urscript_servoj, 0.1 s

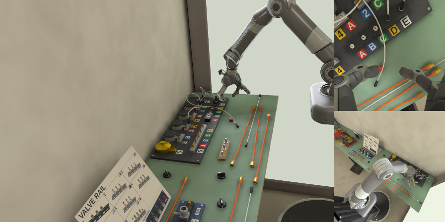R joints 25 40 0 102 -13 34 100, 594 -262 128, 12 -10 -99, -64 -77 0, 44, tips 0 -35 158, 30 125 157, 0 32 160, -30 125 157. Torso joints 878. Base. Camera 272 1548 1019, 33 -82 -46, -94 -32 -12
servoj([0.4353, 0.6941, -0.0031, 1.7820, -0.2298, 0.5918, 1.7471])
rq_move(182)
set_thumb([0.000, -0.035, 0.158])
set_index([0.030, 0.125, 0.157])
set_middle([0.000, 0.032, 0.160])
set_ring([-0.030, 0.125, 0.157])
set_torso([0.878])
set_base([0.000, 0.000, 0.0000])

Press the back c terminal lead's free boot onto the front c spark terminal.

servoj([0.3778, 0.7240, -0.0225, 1.7202, -0.2153, 0.8266, 1.7977])
set_base([0.000, 0.000, 0.0004])
